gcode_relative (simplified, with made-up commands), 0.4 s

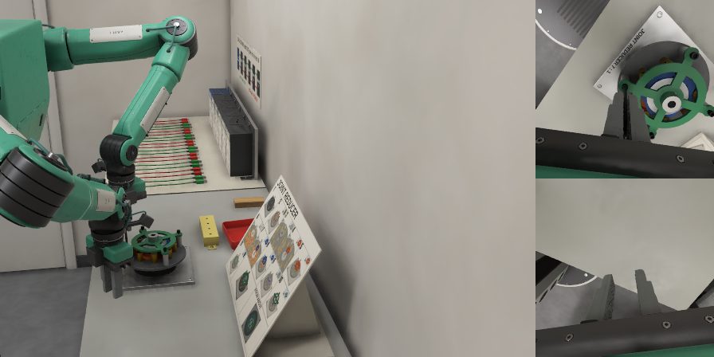R 348 -239 121, -1 1 -100, 70 -72 -1, 26. L 337 19 147, 0 0 -100, 79 61 0, 5. Base. Camera 609 -1414 843, 6 93 -37, 100 -6 1

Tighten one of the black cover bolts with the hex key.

T2 G91 G1 X0.4 Y1.1 Z4.0 A0.1 B-0.1 C8.9 S0.3
